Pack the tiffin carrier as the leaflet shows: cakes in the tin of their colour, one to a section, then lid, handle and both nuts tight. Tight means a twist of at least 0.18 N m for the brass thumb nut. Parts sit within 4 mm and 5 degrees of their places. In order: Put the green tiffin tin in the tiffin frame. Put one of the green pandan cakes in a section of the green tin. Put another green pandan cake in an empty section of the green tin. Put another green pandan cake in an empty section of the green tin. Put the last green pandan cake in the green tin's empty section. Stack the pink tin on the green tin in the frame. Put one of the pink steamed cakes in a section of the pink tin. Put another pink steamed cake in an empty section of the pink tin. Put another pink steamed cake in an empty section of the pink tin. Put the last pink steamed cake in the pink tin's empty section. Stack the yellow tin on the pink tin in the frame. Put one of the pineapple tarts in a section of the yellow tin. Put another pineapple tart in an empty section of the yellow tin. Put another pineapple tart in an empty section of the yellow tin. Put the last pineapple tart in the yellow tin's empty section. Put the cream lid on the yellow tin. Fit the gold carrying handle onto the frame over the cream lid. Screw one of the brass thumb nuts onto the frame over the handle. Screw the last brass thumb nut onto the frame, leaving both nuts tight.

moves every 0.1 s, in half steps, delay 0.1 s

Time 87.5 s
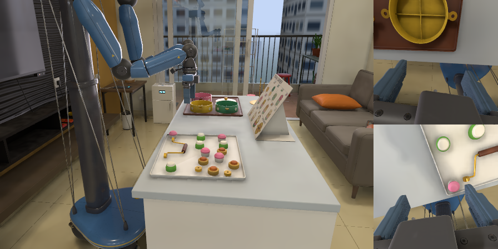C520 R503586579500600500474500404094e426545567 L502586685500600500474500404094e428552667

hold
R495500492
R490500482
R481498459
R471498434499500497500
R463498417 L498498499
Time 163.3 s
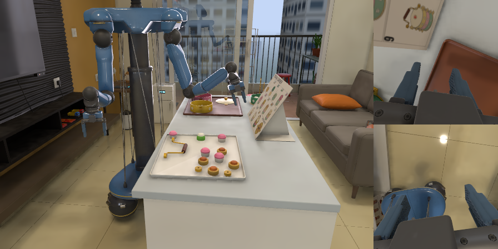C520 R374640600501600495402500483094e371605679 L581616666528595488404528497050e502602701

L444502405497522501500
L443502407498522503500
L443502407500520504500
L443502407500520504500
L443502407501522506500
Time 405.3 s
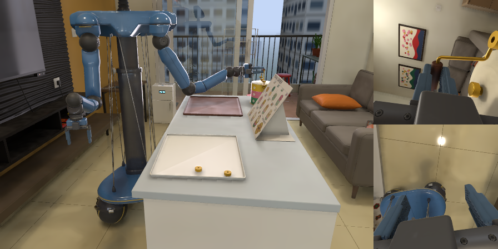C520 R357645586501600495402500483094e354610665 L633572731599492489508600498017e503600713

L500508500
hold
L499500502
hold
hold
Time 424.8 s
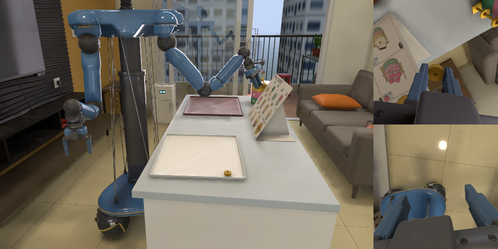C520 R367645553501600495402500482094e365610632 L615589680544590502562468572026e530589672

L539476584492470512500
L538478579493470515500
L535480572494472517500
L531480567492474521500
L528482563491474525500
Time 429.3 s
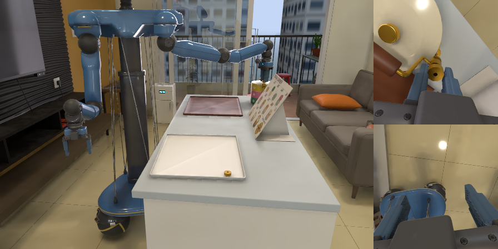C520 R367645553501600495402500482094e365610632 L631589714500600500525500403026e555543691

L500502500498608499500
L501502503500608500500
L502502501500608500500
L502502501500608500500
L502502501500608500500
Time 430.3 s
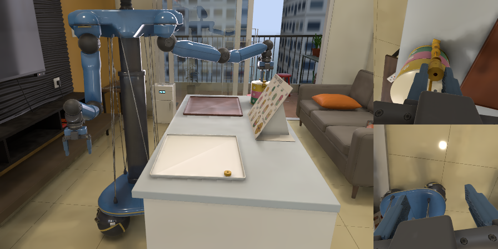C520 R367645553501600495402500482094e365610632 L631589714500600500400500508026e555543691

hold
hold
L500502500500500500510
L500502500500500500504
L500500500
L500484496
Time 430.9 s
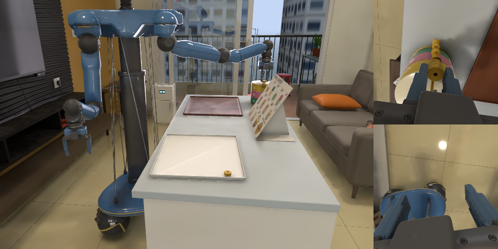C520 R367645553501600495402500482094e365610632 L631589714500600500401500510036e555543691

L500470493500492500500
L499476494500456500506
L499490497500418500500
L500500500500400500500
L500500500500396500500
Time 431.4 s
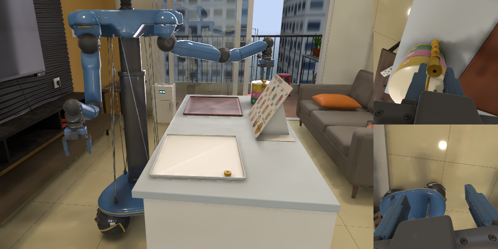C520 R367645553501600495402500482094e365610632 L631585713500600500405500468037e556542691

L500500500500396500500
L500500500500398500500
L500500500500398500500
L500498500500396500500
L500498500500396500500
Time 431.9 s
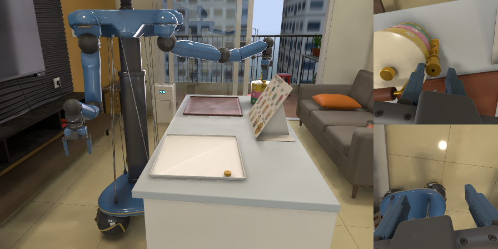C520 R367645553501600495402500482094e365610632 L631585713500600500473500404037e556542691

L500500500500396500500
L499500502500398500500
L499500502500398500500
L500500500498396499500
L500500500498396499500
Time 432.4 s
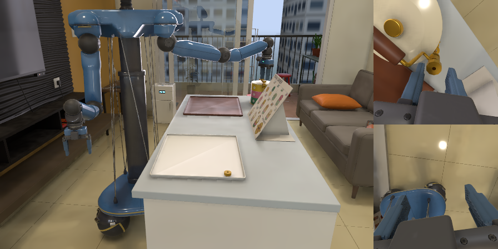C520 R367645553501600495402500482094e365610632 L631585713500600500566500424037e556542691

L498500499500396500500
L498500499499396502500
L500498500500398500500
L502498501500398500500
L500500500500396500500
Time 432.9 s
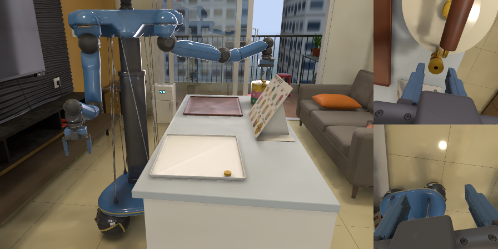C520 R367645553501600495402500482094e365610632 L631585713500600500599500512037e556542691

L499500502500404500500
L500506504500440500500
L500510507
L500514504
L499518502500500500463
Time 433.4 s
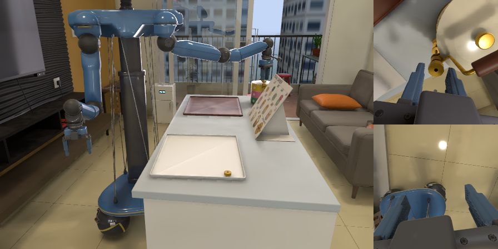C520 R367645553501600495402500482094e365610632 L631587714500600500577500564037e555543691

L500514500
L500506500
hold
L500500500500508500500
L500500500500544500500
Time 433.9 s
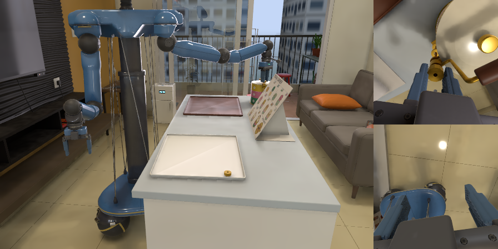C520 R367645553501600495402500482094e365610632 L631589714500600500578500563026e555543691

L500500500500582500500
L500500500500600500500
L500500500500604500500
L500500500500604500500
L500500500500604500500
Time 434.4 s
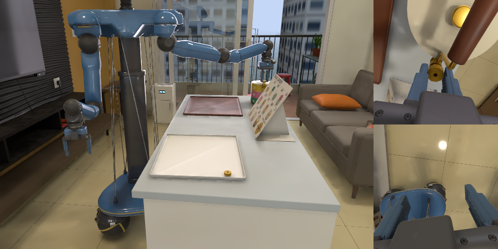C520 R367645553501600495402500482094e365610632 L631589714500600500599500488026e555543691

L500500500500604500500
L500500500498602499500
L502500501498602499500
L502500501500604500500
L500500500500604500500
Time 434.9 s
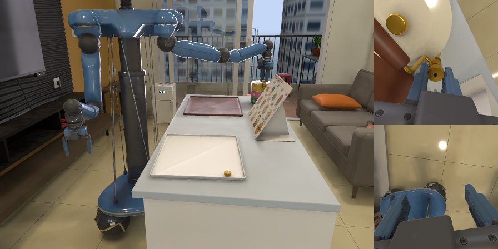C520 R367645553501600495402500482094e365610632 L631589714500600500545500411026e556543691

L500500500498604499500
L500500500498604499500
L500500500498604499500
L500500500500604500500
L500500500500604500500
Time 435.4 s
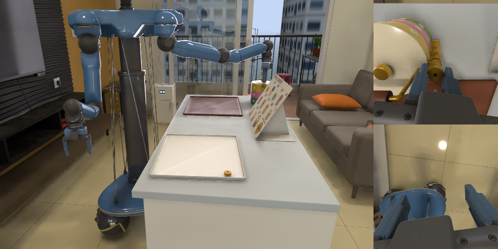C520 R367645553501600495402500482094e365610632 L631589714500600500450500413026e555543691

L500500500500602500500
L500500500500602500500
L500500500500604500500
L500500500498604499500
L500500500498604499500
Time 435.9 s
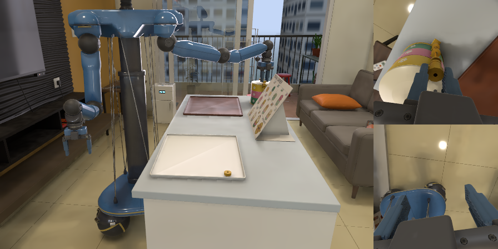C520 R367645553501600495402500482094e365610632 L631589714500600500400500493026e555543691

L500500500500604500500
L500500500501604498500
L500500500498596499500
L500500500500560500500
hold
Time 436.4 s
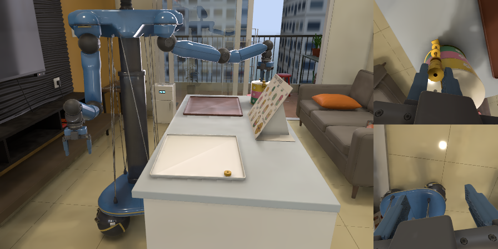C520 R367645553501600495402500482094e365610632 L631589714499600500434500575026e555543691

hold
L500500500500500500500
L500500500500500500510
L500500500500500500504
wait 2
L500498500
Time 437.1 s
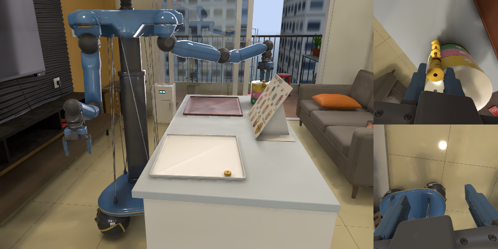C520 R367645553501600495402500482094e365610632 L631589714500600500436500577035e555543691

L499482497
L499470494500492500504
L499476494500456500500
L499492497500418500500
L500500500500402500500
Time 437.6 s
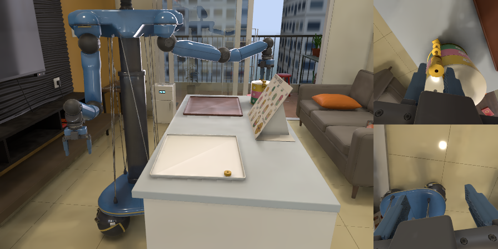C520 R367645553501600495402500482094e365610632 L631585713500600500421500561034e556542691

L500500500500398500500
L500500500500396500500
L500500500500396500500
L500500500500396500500
L500498500500396500500
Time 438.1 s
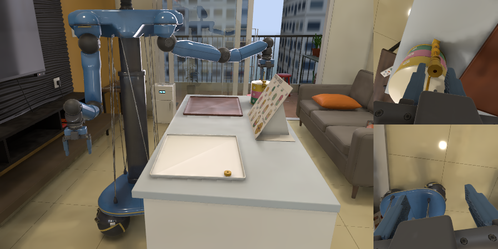C520 R367645553501600495402500482094e365610632 L631585713500600500405500468034e556542691

L500498500500398500500
L500500500500398500500
L498500499499396502500
L498500499499396502500
L499498502500398500500
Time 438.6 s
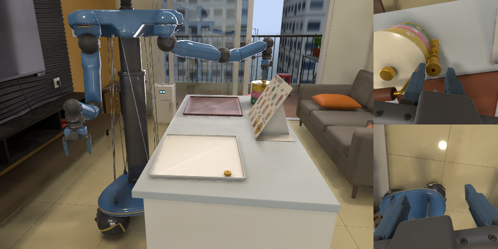C520 R367645553501600495402500482094e365610632 L631585713500600500474500403034e556542691

L499500502500396500500
L500500500500396500500
L500500500500396500500
L500500500500398500500
L500500500500398500500
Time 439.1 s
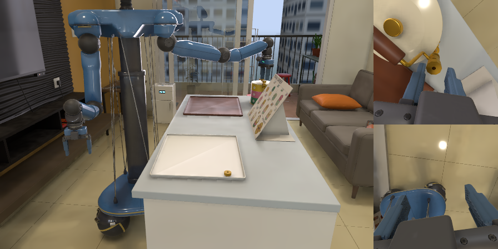C520 R367645553501600495402500482094e365610632 L631585713500600500566500425034e556542691

L500498500500396500500
L500498500500396500500
L500498500500398500500
L500500500500396500500
L500500500500396500500
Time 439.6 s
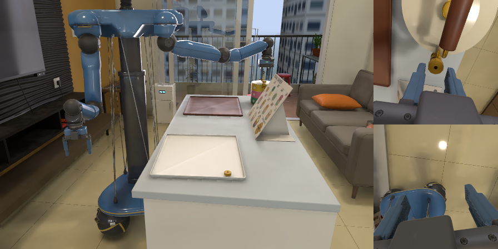C520 R367645553501600495402500482094e365610632 L631585713500600500599500512034e556542691

L500500500500398500500
L500500500500396500500
L500500500500396500500
L500498500500396500500
L499500502500404500500
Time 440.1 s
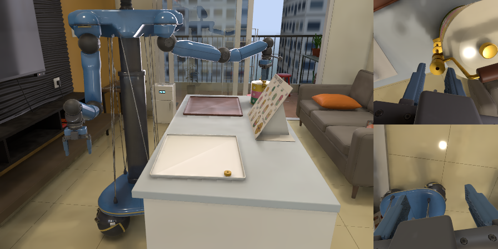C520 R367645553501600495402500482094e365610632 L631585713500600500544500590034e556542691

L500506504500440500500
L500512507
L500514504
L499516502500500500466
L500514500
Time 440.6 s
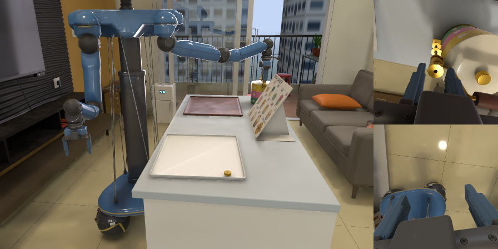C520 R367645553501600495402500482094e365610632 L631588714500600500510500600034e555543691

hold
L500502500
L500500500500508500500
L500500500500544500500
L500500500500582500500
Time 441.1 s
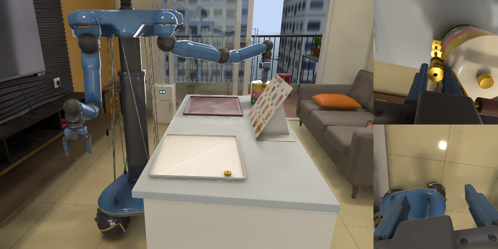C520 R367645553501600495402500482094e365610632 L631589714500600500516500599026e555543691

L500500500500600500500
L500500500500604500500
L500500500500604500500
L500500500500604500500
L500500500500604500500
